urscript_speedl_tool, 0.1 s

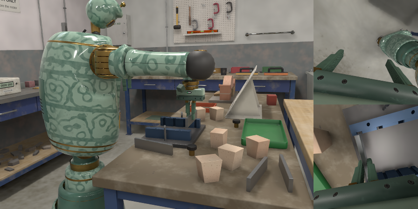R 135 276 1112, 0 100 0, -93 0 36, 10. L -183 208 1613, 0 100 -1, -13 0 -99, 110. Base. Camera 368, -1 19 98, 100 3 0

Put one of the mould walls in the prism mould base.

speedl(in_tool([0.005, 0.011, 0.024, 0.00, 0.00, 0.00]), a=5) # right
rq_move(255) # right
speedl(in_tool([0.000, 0.000, 0.000, 0.00, 0.00, 0.00]), a=5) # left
rq_move(0) # left
set_base([0.000, 0.000, 0.00])
